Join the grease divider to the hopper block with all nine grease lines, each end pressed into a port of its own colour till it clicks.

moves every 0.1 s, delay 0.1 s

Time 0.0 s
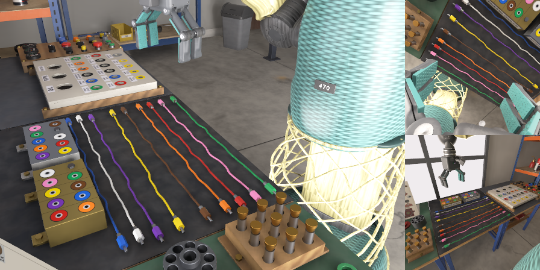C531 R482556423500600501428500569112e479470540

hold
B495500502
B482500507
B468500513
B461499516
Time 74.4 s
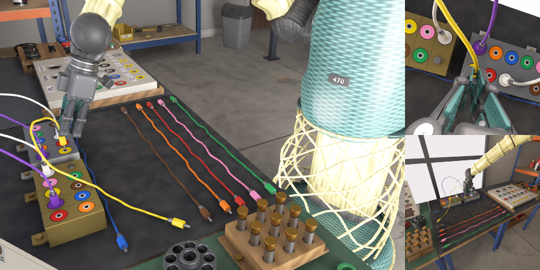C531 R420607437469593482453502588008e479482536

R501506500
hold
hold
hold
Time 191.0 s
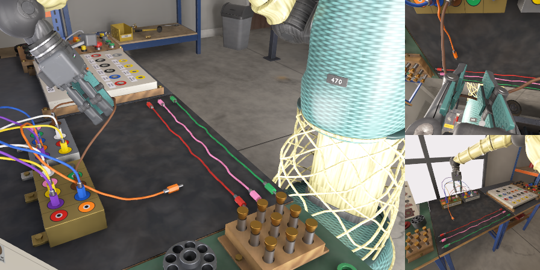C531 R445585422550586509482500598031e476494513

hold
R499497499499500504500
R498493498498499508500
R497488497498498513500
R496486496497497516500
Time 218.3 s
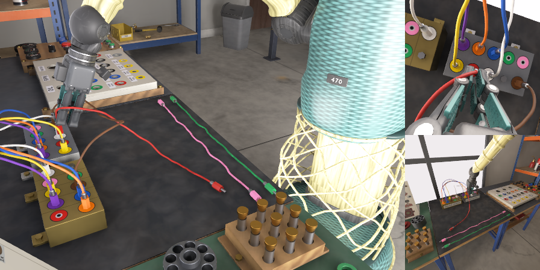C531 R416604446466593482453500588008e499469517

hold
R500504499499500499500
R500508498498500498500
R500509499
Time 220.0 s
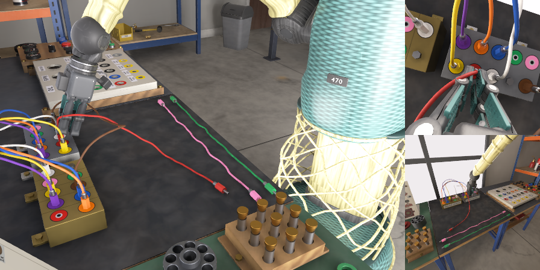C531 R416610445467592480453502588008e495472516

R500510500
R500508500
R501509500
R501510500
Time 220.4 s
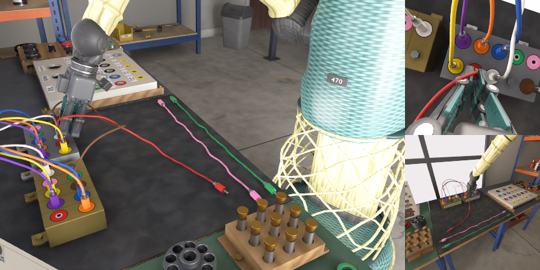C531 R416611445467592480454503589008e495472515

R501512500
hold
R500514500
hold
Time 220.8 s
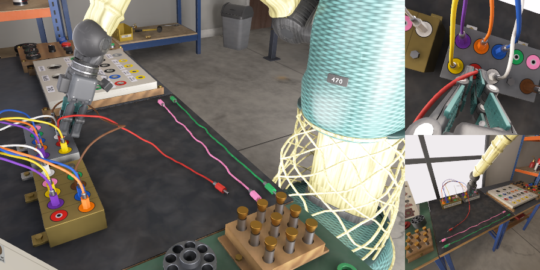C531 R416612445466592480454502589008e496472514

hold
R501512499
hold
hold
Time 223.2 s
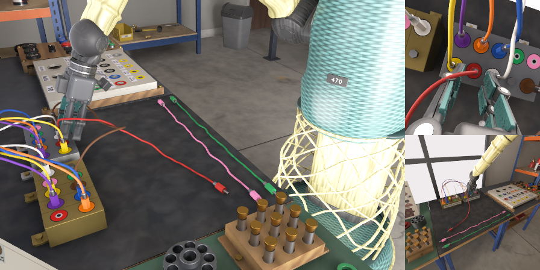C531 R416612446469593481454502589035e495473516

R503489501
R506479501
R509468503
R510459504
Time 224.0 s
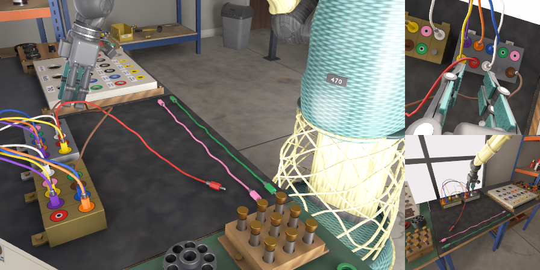C531 R422585448467593483458502591035e510458526

R520468490503514494500
R521481486503515491500
R523492485503515488500
R524497485503514487500
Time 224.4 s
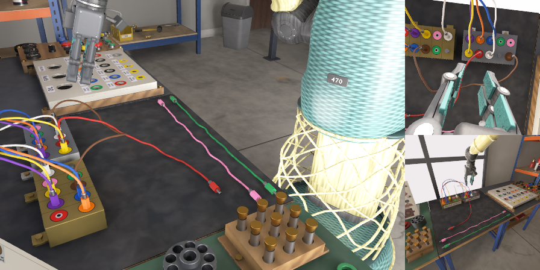C531 R431573443474596492478502597035e518455520

R526499484502513486500
R528500484502513486500
R530500484501513486500
R532500484500512485500e493506497
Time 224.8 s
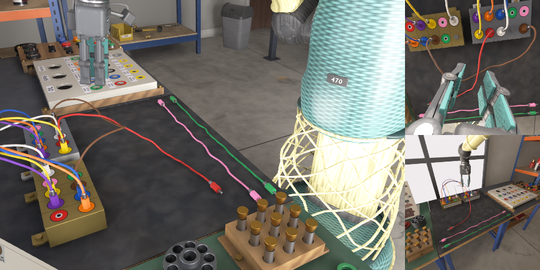C531 R441572437491600499496501600035e518456516

R533500484499512485500e491506500
R533501485499512485500e492504500
R534502486498512485500e492503502
R535502486497512486500e492503505
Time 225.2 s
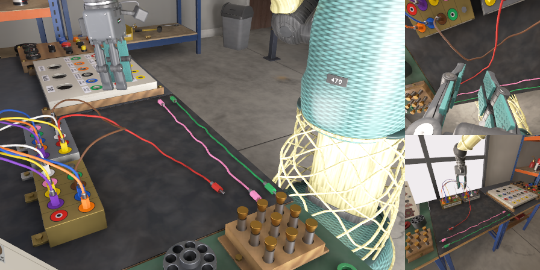C531 R457572430514599497516500599035e515458514

R534502487496513486500
R534503488496513486500
R534506488495512486500
R535509488494512486500
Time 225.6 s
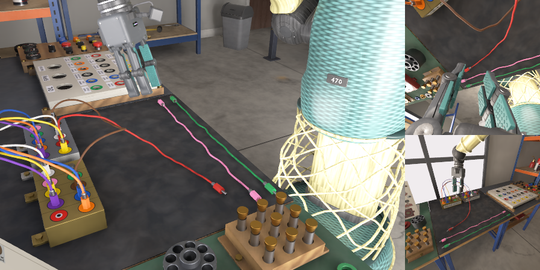C531 R472573424532594488534500594035e512459517

R535513489494512487500
R535517491493513487500
R534521491492513487500
R531524493492512488500
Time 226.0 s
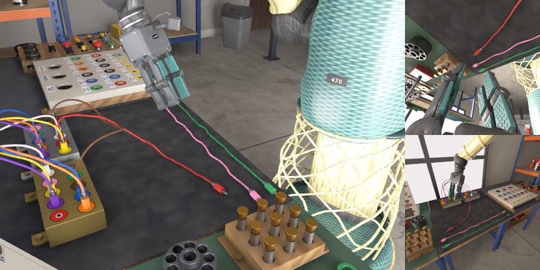C531 R487579419546585473551500586035e506462523

R527528494492512488500
R525531495491513488500
R523535497490512489500
R521538499490511489500
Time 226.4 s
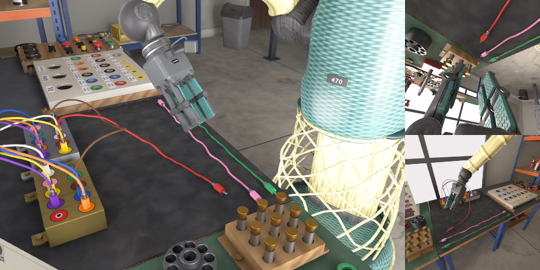C531 R499591417552572454566500575035e490472531

R518540499489510489500
R514540500488509489500
R510538502488507490500
R505533503489504491500
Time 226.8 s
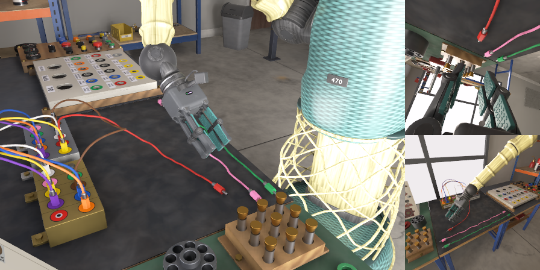C531 R506608416555554437575500566035e465500543

R502527502491502492500
R500522502492501494500
R499517502494501496500
R499511502496501497500
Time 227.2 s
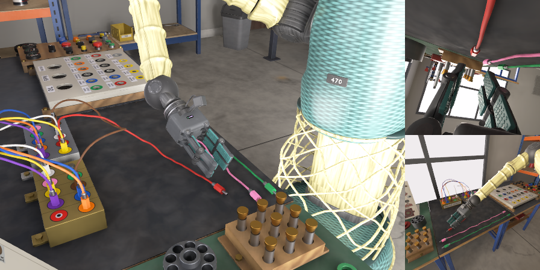C531 R507617416558541430577500564035e456519550

R500505501
hold
hold
hold
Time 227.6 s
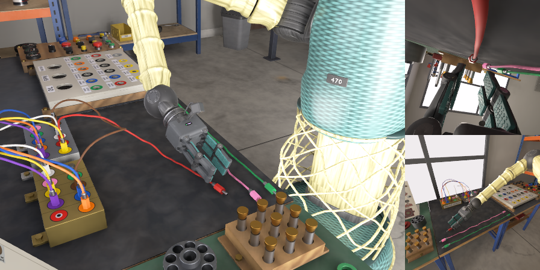C531 R507620417559537428577500563035e453526553

R500499500500500500484
R499499498500502500500
R498500497501504500500
R497504497501505500500
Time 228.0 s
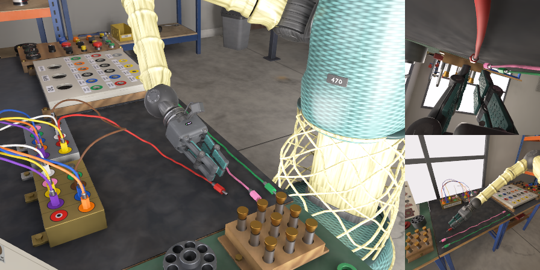C531 R506620417557537427579500562019e453526553

R498507497500504500500
R499510499500502500500
R500511500
R500509500
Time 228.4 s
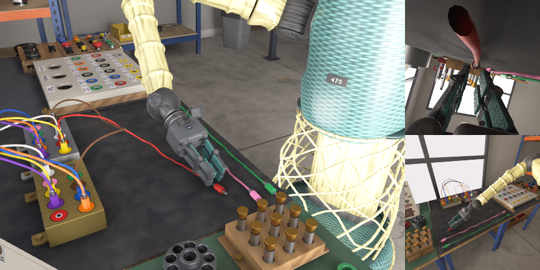C531 R506624416554537425581500558019e451532554

R500506500
hold
hold
R500501500500500500481
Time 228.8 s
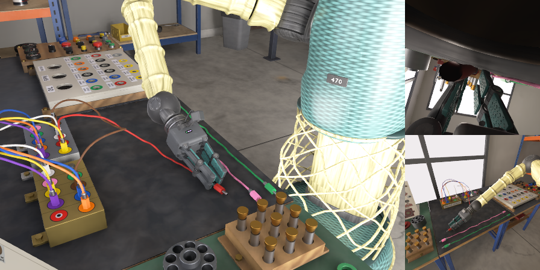C531 R505625416554537425581500558019e451533554

hold
hold
R501501499
R500496499501500502500
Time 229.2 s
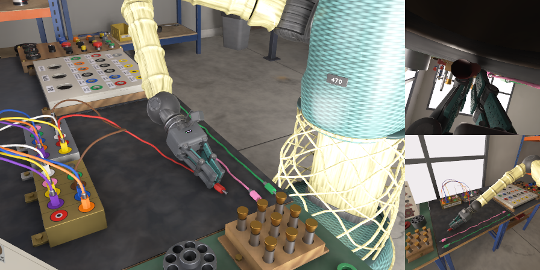C531 R505625416554537425581500558008e451533554

R499488498503500503500
R498478495506499504500e513459488
R496470492509498506500e523440479
R491465489511497509500e534424470
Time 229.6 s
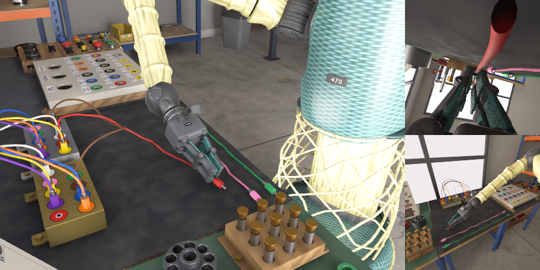C531 R504617414553546429580500559008e456518549

R487463487513496510500e544419463
R485462485514496511500e549426461
R482464483514495512500e548439463
R479466481513494512500e550447460
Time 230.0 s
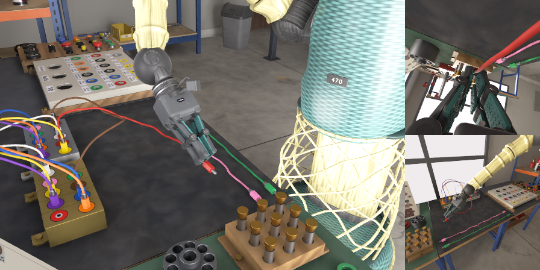C531 R498604409549564440577500564008e470494538

R476467480513494511500e552454455
R475467478513495511500e552462453
R475468477512495512500e549471453
R474471477512494513500e544480454
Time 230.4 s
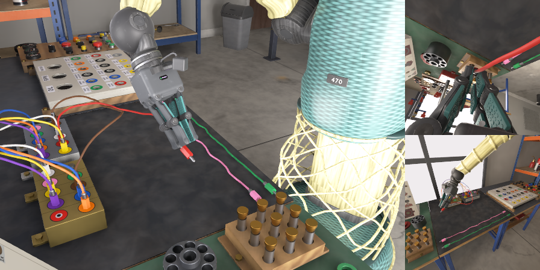C531 R486588399540582460571500570008e496471516

R472475476512494513500
R473479475512494513500
R473484476512494514500
R474490476511494514500
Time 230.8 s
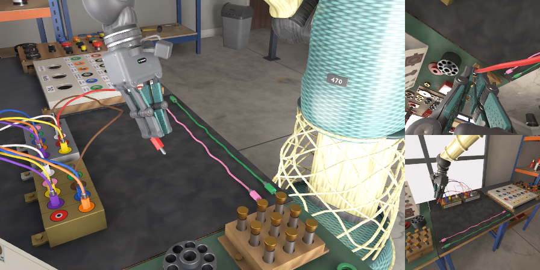C531 R476579391528593476565500576008e507469501

R474495475511494514500
R474499476511494515500
R475500476511493515500
R477500478510493515500
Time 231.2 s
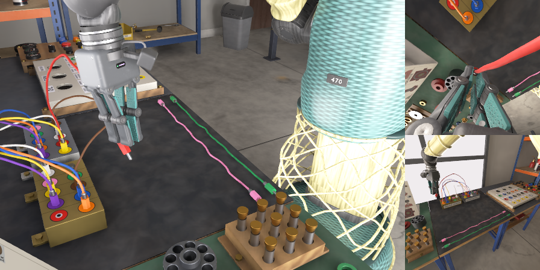C531 R464577381510599494558500581008e518474481

R480501480509494516500
R484503482509494516500
R488505484509494516500
R490511486509493516500
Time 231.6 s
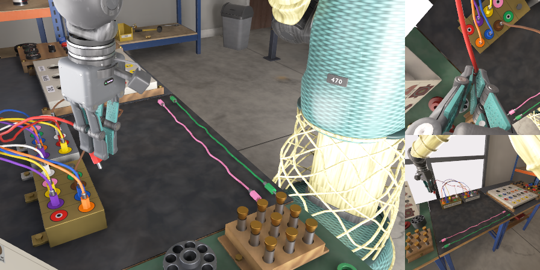C531 R455578372485598509549500587008e528485462

R491520489508492516500e518517476
R490531494506492513500e503515486
R486543501504493508500e491516491
R480545508501495503500
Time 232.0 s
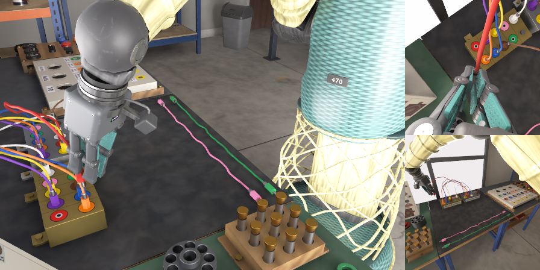C531 R452587369467593515541500591008e532490456

R475539511
R474527511
R476519510
R480512509
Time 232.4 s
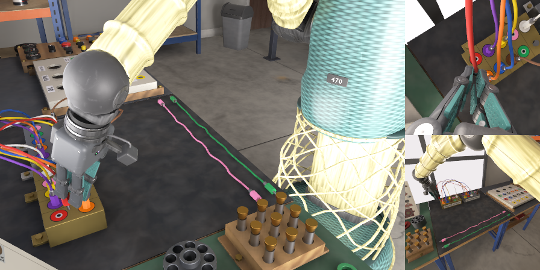C531 R440603373466593514538500593008e522498454

R486506506
R493501503
R497500501
hold
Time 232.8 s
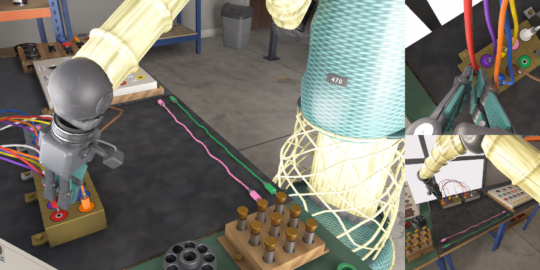C531 R436605375465593514538500593008e520499455

hold
hold
R501503501
R501506502
R501507501
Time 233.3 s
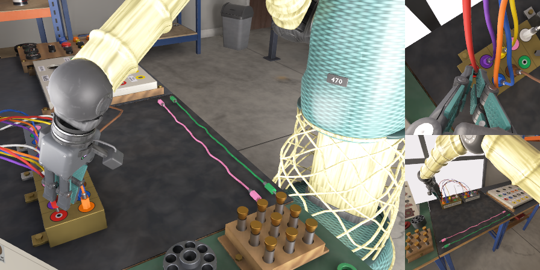C531 R436606376465593514538500593008e520500455

R501505500
R501505500
R500506500
hold
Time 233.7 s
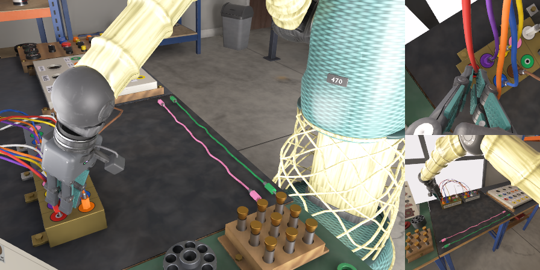C531 R436608376465593514538500593008e520501454

hold
R500499500
R500494500
R500490500
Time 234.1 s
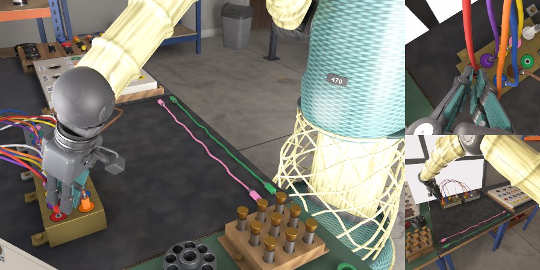C531 R436608376465593514538500593008e520500454

R500489500
R500494500
R500498500
hold
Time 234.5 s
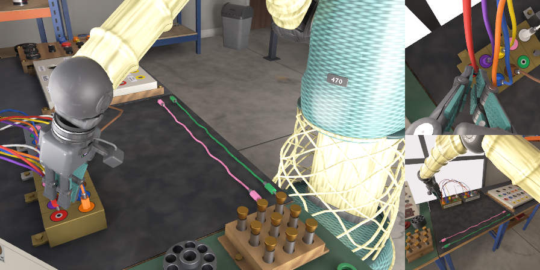C531 R436605376465593514538500593008e520499455

hold
R500503500500500501500
R499507499
R500508499500500501500
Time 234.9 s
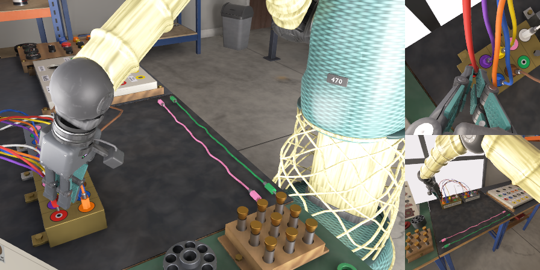C531 R436606376465593514538500593008e521500454

R500506500
R500506501
R500506500
hold
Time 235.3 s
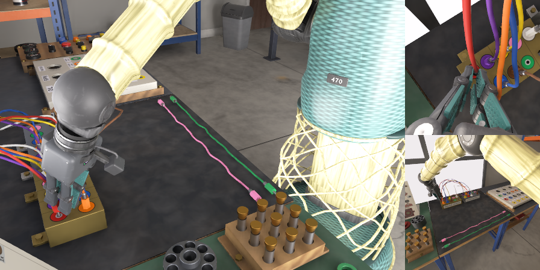C531 R435609376464592514538501593008e521501453

hold
R501500500500500500500
hold
R501501500
R500503500e496502501
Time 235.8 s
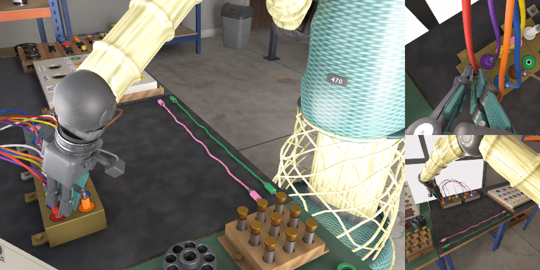C531 R436609376464592514538501593008e521501453

R500507500e495503501
R500510500
R500510500
R501510500
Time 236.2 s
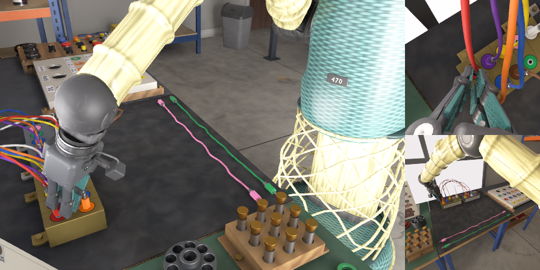C531 R436610375463592515538501592008e520502453

R500510500
R500510500
R500510500
R500510500
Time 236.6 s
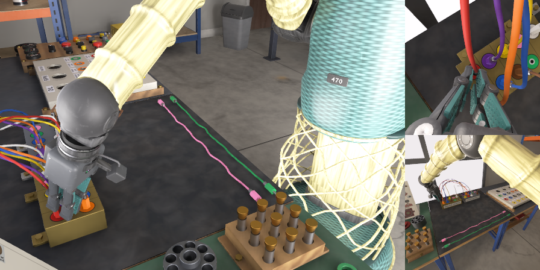C531 R436612375463592515538501592008e521503452

R500510500
R500511500
R500512500
R500513500
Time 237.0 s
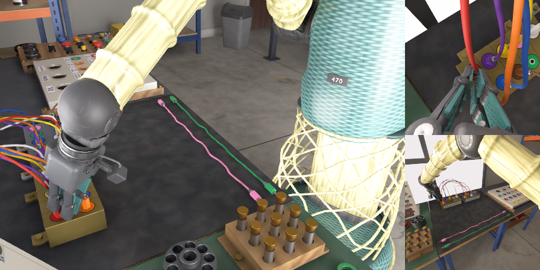C531 R436612375462591515538501592008e521503452

R500514500
hold
R499514501
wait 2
R499507500
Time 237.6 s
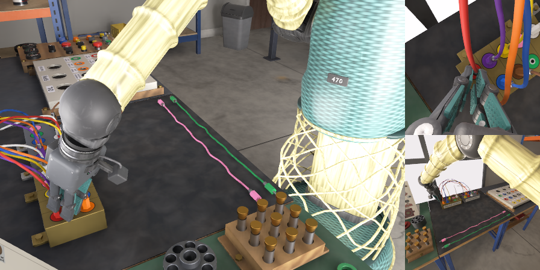C531 R436612375462591515538501592008e521503451

R499502500
R499499500
R499497500
hold
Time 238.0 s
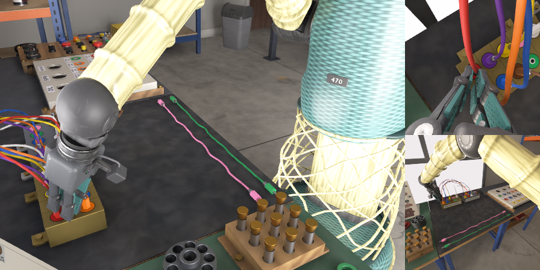C531 R436612375464592515538500593008e520502453

hold
R501499500
hold
hold
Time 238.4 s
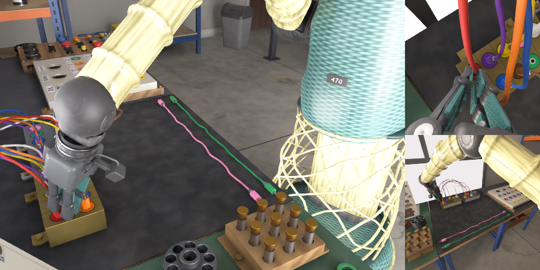C531 R436612375464592514538500593008e520502453

hold
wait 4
R500500500500500500527
hold
hold
